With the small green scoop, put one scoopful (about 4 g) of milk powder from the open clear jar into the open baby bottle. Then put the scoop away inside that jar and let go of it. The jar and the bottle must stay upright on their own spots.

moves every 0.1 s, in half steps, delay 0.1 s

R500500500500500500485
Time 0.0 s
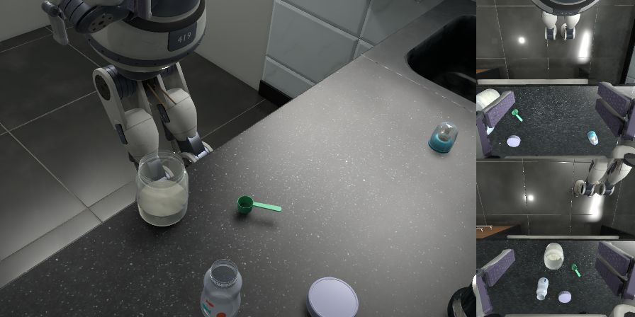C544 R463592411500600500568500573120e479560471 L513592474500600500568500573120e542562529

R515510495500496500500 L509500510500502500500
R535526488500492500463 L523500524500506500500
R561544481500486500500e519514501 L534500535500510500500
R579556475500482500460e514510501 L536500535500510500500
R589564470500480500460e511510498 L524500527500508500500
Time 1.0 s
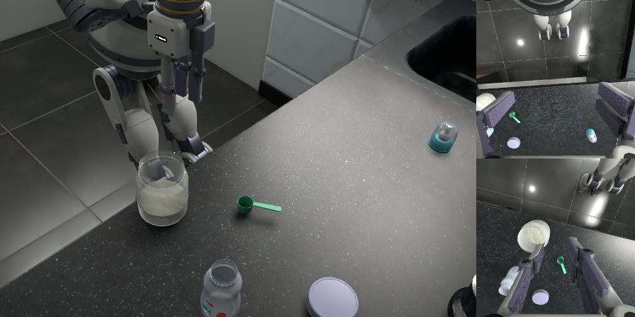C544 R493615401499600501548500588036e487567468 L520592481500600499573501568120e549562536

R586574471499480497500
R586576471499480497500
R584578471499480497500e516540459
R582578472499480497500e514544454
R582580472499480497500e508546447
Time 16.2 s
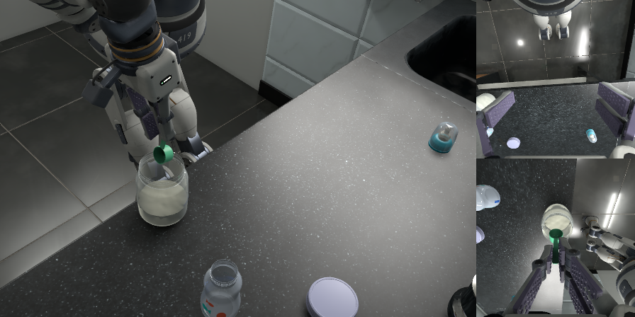C544 R487616386515598516427500568009e432576424 L520592481500600499573501568120e549562536

R496526499504500495500e483518489
R492554499510500491500e467534481
R494576498513500488500
R503578499513500488500
R508574501507500492500
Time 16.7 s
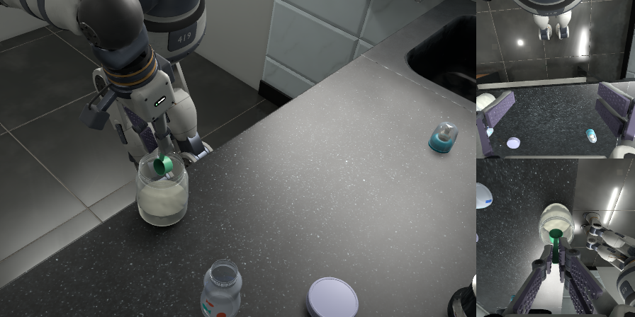C544 R486627386520595522427500568009e426583420 L520592481500600499573501568120e549562536

R509566504504500495500
R507554505
R506544507
R506536507497500501500
R503532508493500506500
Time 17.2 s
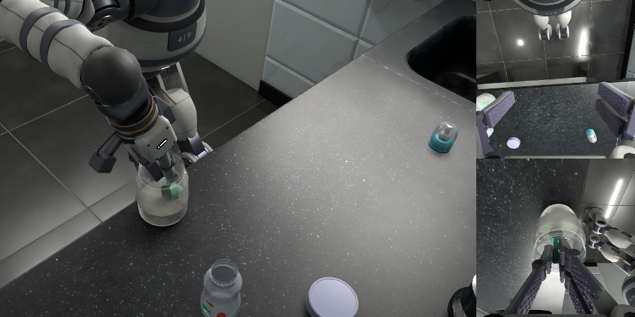C544 R488641387523594525427500568009e424587418 L520592481500600499573500568120e549562536

R500522504490500509500e498502499
R499508502487500512500e498504499
R496502499486500514500e501504498
R497502497483500515500e505502498
R497502497483500515500e505502498
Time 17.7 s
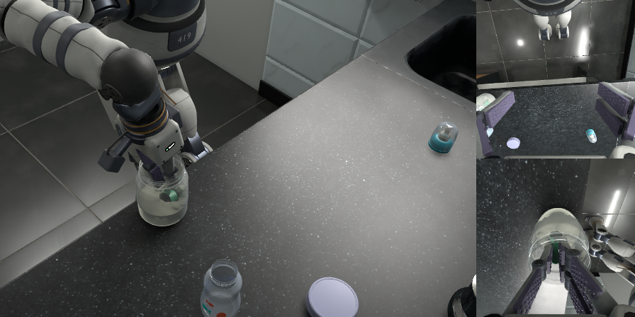C544 R488645388514598516427500568009e424588417 L520592481500600499573500568120e549562536

R497502497485500516500e508504497
R495502496485500516500
R496502494486500514500e508504497
R496500494484500513500
R496498494487500512500
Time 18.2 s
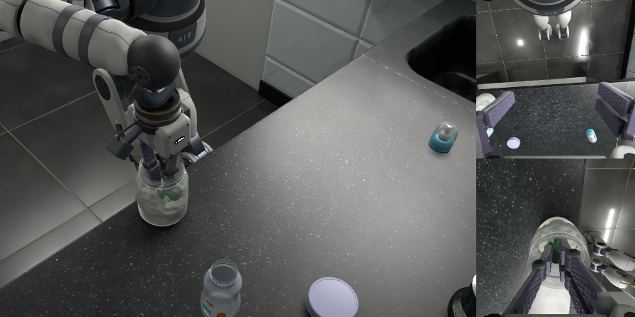C544 R487645387503600504427500568009e426588417 L520592481500600499573500568120e549562536

R497494497487500512500
R497488497489500511500
R499478497
R501470498
R504462501
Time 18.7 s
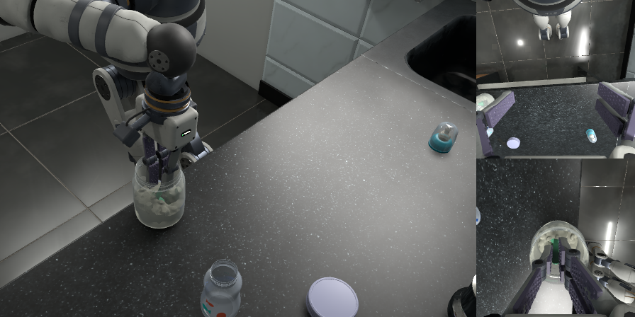C544 R486642386494600494427500568009e428585418 L520592481500600499573500568120e549562536

R505456504
R509450510
R512448518
R509440516e511482511
R504432512
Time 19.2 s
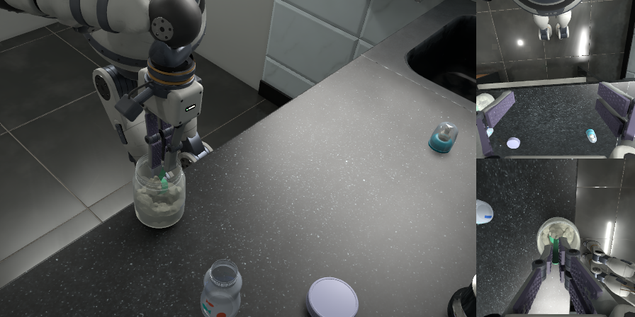C544 R488630388494600494427500568009e431580421 L520592481500600499573500568120e549562536

R499434502503500497500
R499444497506500496500
R500464496
hold
R500498500500500500500
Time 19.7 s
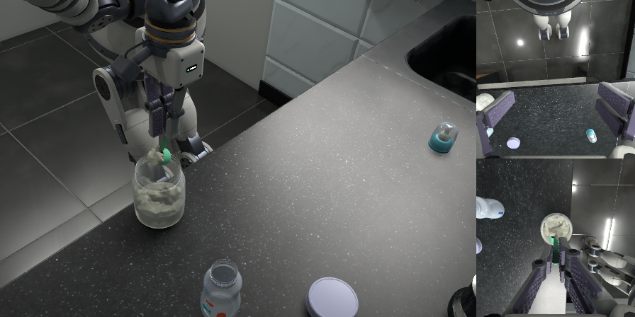C544 R488617389497600497427500568009e433577423 L520592481500600499573500568120e549562536

hold
hold
hold
R516492481493502497500
R534484457485502494500
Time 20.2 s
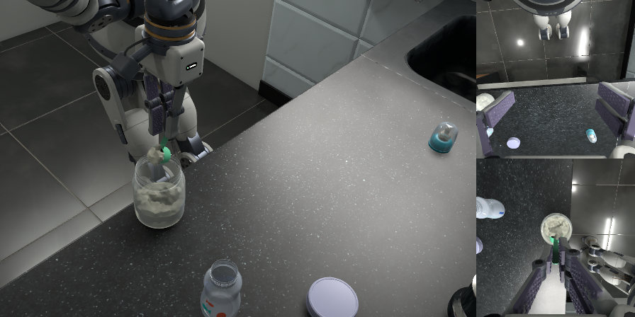C544 R488617389497600497427500568009e433577423 L520592481500600499573500568120e549562536

R556488434476504491500
R571500416466504489500
R579510408462504487500
R580512405461504485500
R580514405459506484500e557524492
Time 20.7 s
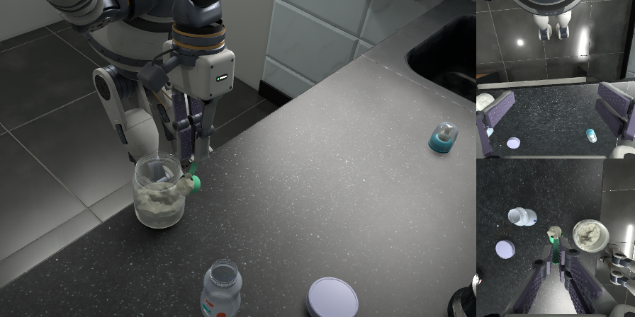C544 R502615373503597478429518569009e446576423 L520592481500600499573500568120e549562536

R574516409461506485500
R557522430470504488500
R538528452479502492500
R520520476
R507508492494500498500
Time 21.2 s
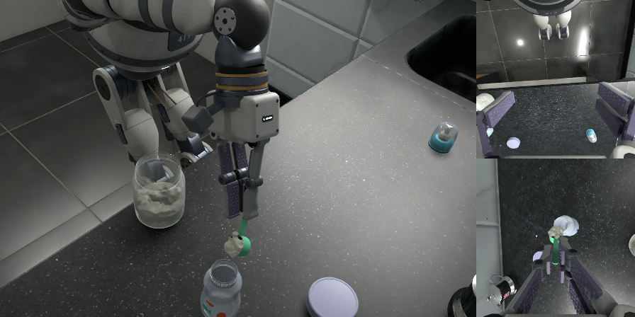C544 R517620354511588453435542564009e459583422 L520592481500600499573500568120e549562536

hold
hold
hold
hold
hold
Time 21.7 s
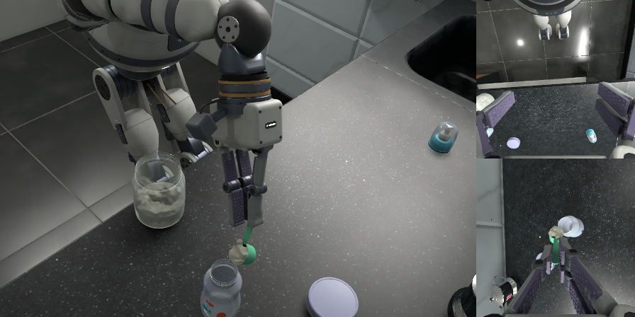C544 R518621353512587451435544562009e459583422 L520592481500600499573500568120e549562536

R496502499504500491500
R491502496507500481500
R486502492511500472500
R481502493513500466500
R481504493515498463500
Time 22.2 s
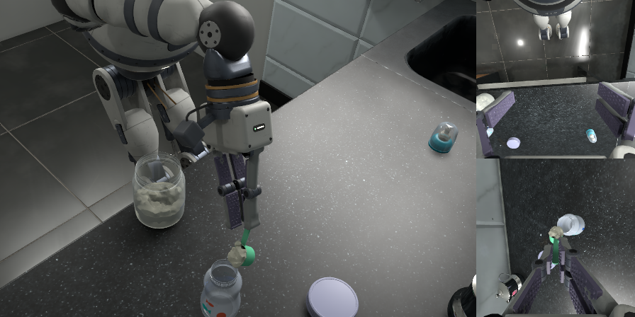C544 R517622353521587455440548564009e453583420 L520592481500600499573501568120e549562536

R481504493515498463500
R481502493515500463500
R481502493516500463500
R481504493516500463500
R479508492515500463500
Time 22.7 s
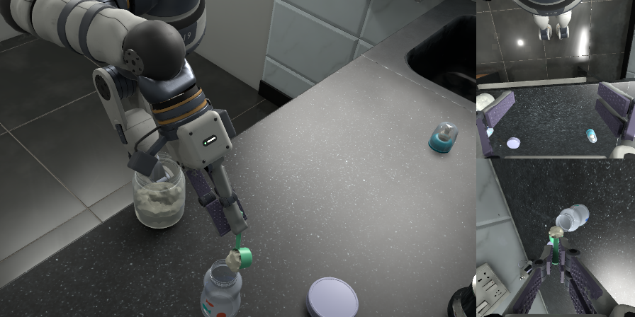C544 R512622351550580467458556572009e433590415 L520592481500600499573501568120e549562536

R481508493515500463500
R481508493515500463500
R481508493515498463500
R481506493514500465500
R483508493512500468500
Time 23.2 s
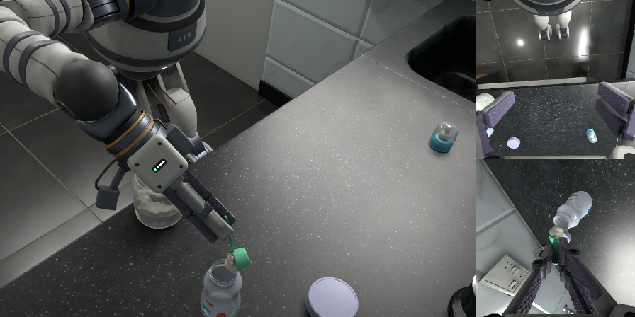C544 R508624349573564476476557579009e421600413 L520592481500600499573501568120e549562536

R487508495511500472500
R487508495511500472500
R487508495511500472500
R487510495510500474500
R489510496510500474500
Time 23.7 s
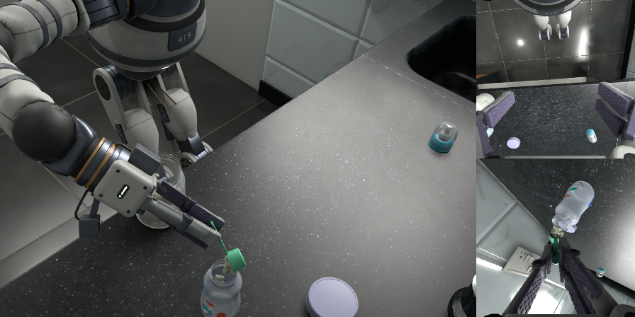C544 R504626347587546481490553584009e415608413 L520592481500600499573501568120e549562536

R491508496510500474500
R489508496510500474500
R489510496510500474500
R489512496510498474500
R491512496511498472500
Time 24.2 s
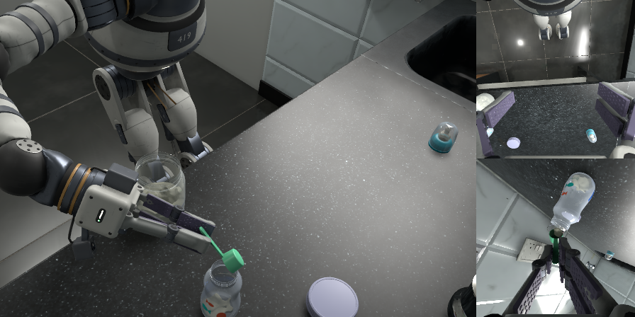C544 R502629346595528484501546589009e412615413 L520592481500600499573501568120e549562536

R493512497510500474500
R493510497509502478500
R494508498507500481500
R496504499504500489500
hold
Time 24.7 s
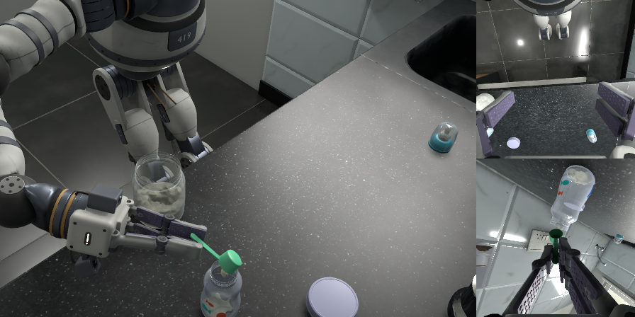C544 R500631346599510486509538592009e412619413 L520592481500600499573501568120e549562536

R500500500
hold
hold
hold
hold
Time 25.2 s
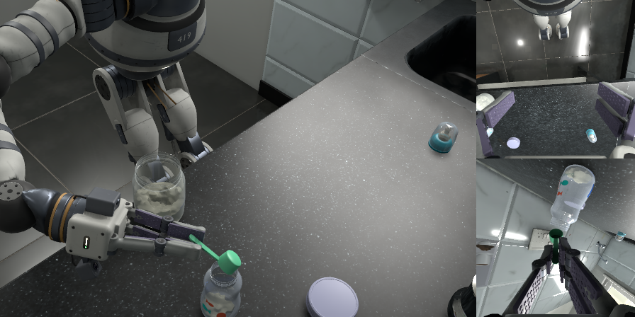C544 R500631346599509486510538592009e412619413 L520592481500600499573500568120e549562536

hold
R507486505496498511500
R509472510490498526500
R502464527490492541500
R492466542492484548500
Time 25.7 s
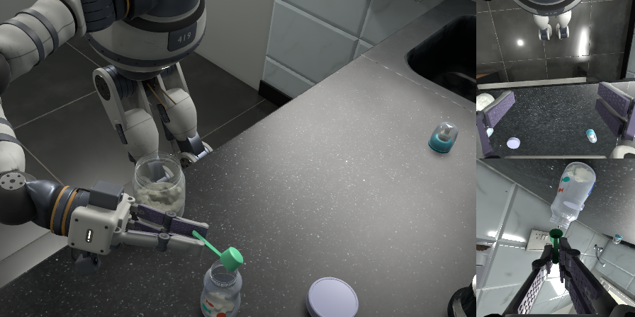C544 R501629346598516487506541591009e412617413 L520592481500600499573500568120e549562536

R483472555496478554500
R479478560498478555500e513456501
R476482562500478556500
R475482563500476556500
R475482563500474556500
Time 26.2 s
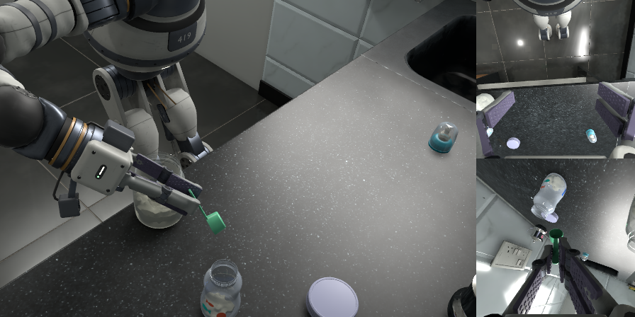C544 R496622361580560500470540587009e414603415 L520592481500600500573500568120e549562536

R475484563500474556500
R475486565500474556500
R475488565500474556500
R475490563502476555500
R476488562503476553500
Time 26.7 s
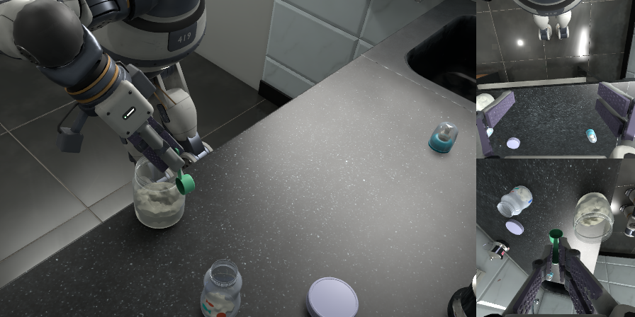C544 R490618374548587511442523578009e421593416 L520592481500600500573500568120e549562536

R480490552502480546500
R484492541501484535500
R491498522501490520500
hold
hold
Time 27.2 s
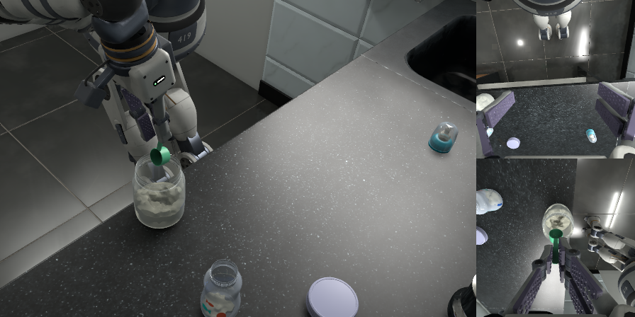C544 R485616385516598515427501569009e429585418 L520592481500600499573500568120e549562536

hold
hold
R502522505493500506500
R503546508489500511500e485514494
R504568506485500516500e484522492
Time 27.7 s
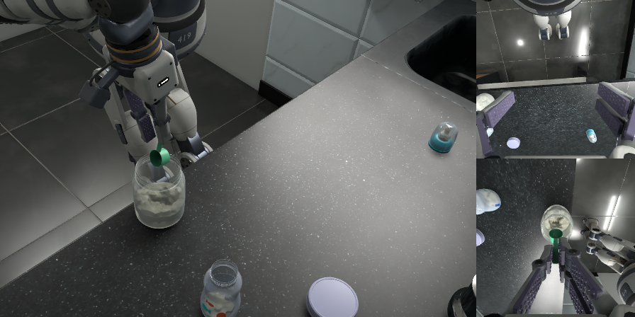C544 R485618386512598513427500568009e429585418 L520592481500600499573500568120e549562536

R503574499486500514500
R502570494487500510500
R498560493491500507500
R498548495494500504500
R498542499496500505500
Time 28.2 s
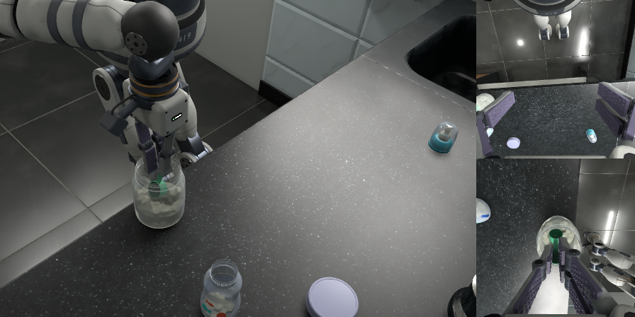C544 R486636385502600502427500568009e426591416 L520592481500600499573501568120e549562536

R500538500497500503500
R500532500497500503510
R500520500497500501508
hold
hold
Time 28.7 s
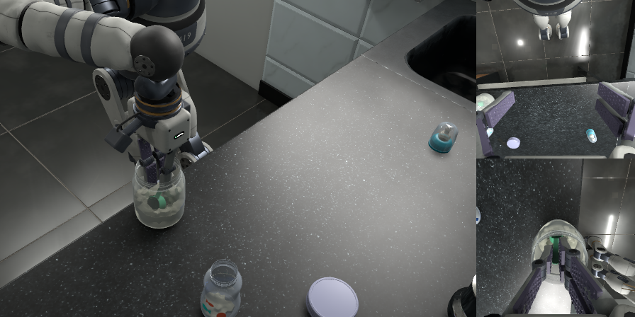C544 R486642385500600500427500568009e426592415 L520592481500600499573500568120e549562536

R500500500
hold
hold
hold
R500478500503500499500
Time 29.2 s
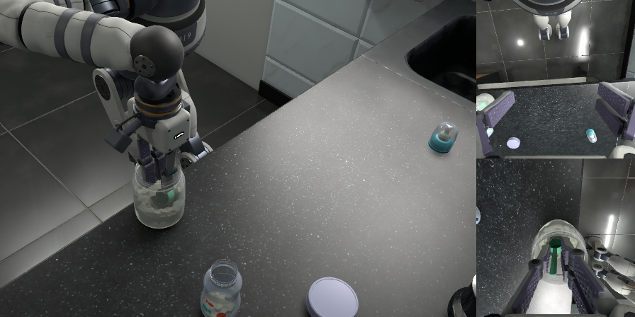C544 R486642385500600500427500568017e425592415 L520592481500600499573500568120e549562536

R500454500506500496500
R502430505507500492500
R501418509510500491527
R500404506513500488500
R498402499517500485540e523478507
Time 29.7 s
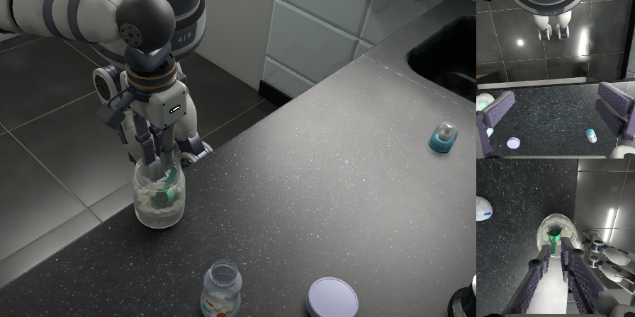C544 R486628386506600506427500568017e426588417 L520592481500600499573500568120e549562536

R497416497517500485540
R498440495513500490523
R499468497507500494500
hold
hold
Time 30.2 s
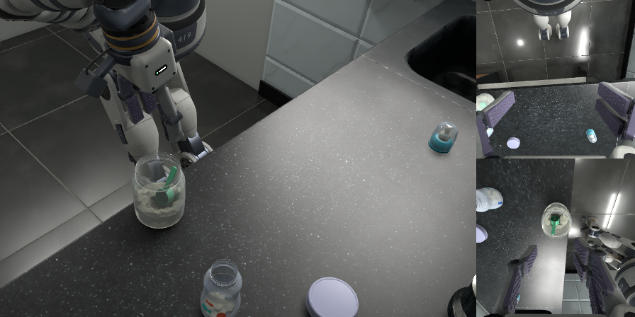C544 R485612386515598516427500568060e431584418 L520592481500600499573500568120e549562536

hold
hold
hold
hold
hold
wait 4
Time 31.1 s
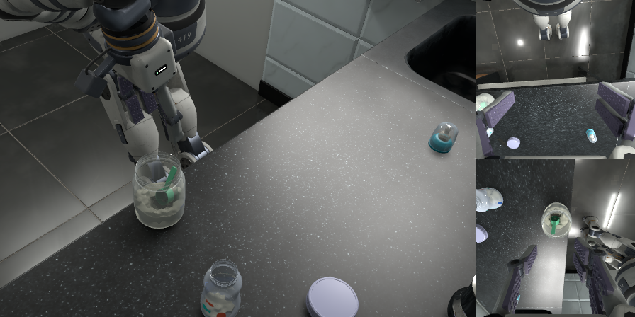C544 R485612386515598516427500568060e431584418 L520592481500600499573500568120e549562536

hold
hold
hold
hold
hold
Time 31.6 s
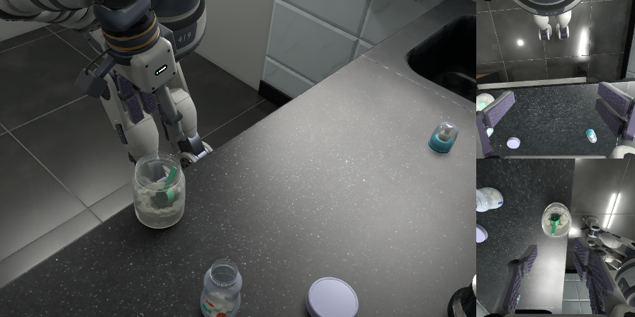C544 R485612386515598516427500568060e431584418 L520592481500600499573500568120e549562536

hold
hold
hold
hold
hold
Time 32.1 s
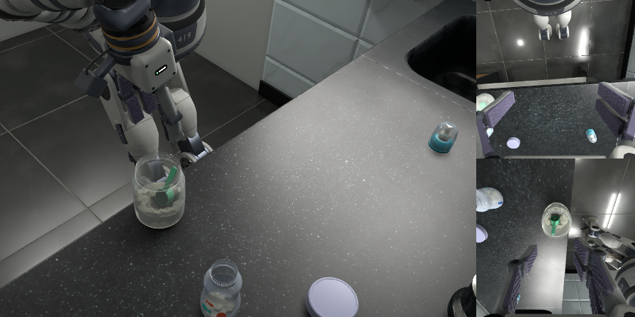C544 R485612386515598516427500568060e431584418 L520592481500600499573500568120e549562536

done
